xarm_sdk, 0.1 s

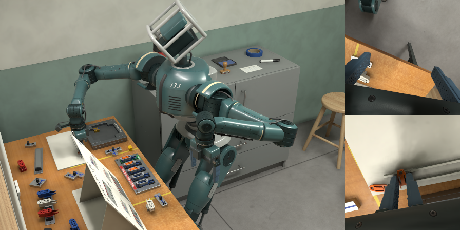R 452 -233 828, 1 1 -100, -25 -97 -1, 14. L 255 390 977, 0 0 -100, 0 100 0, 110. Base. Camera 1107 1306 1942, -53 -68 -50, -78 62 -2
right.set_servo_cartesian([451.9, -233.4, 828.0, -179.5, -0.2, -14.6])
right.set_gripper_position(109)
left.set_servo_cartesian([255.1, 389.5, 977.1, -180.0, 0.0, -180.0])
left.set_gripper_position(850)
base.move(0.0, 0.0, 0.0)

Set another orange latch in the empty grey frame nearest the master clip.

right.set_servo_cartesian([451.9, -233.4, 834.0, -179.5, -0.2, -14.5])
right.set_gripper_position(89)
